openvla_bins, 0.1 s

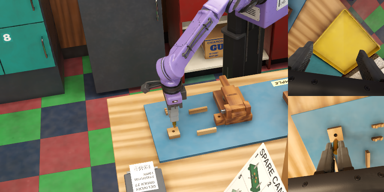R 102 69 1659, 9 76 64, -16 -63 76, 13. L 780 -287 1722, 9 76 65, 76 -47 45, 94. Base. Camera 2114, -9 -76 -65

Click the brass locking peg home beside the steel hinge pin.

143 122 128 129 127 127 1 128 128 128 128 128 128 255 128 128 128
